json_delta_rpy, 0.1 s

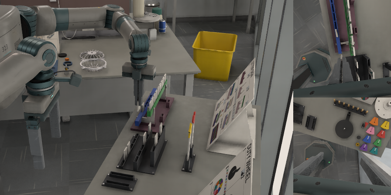R 362 -381 333, 0 0 -100, 0 -100 0, 128. L 532 240 148, 0 0 -100, 99 -17 0, 4. Base. Camera 682 -1197 921, -7 88 -46, 100 9 2

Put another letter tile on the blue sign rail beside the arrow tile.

{"left": {"position": {"x": 2.2, "y": 23.0, "z": 4.5}, "grip": 0.00}}
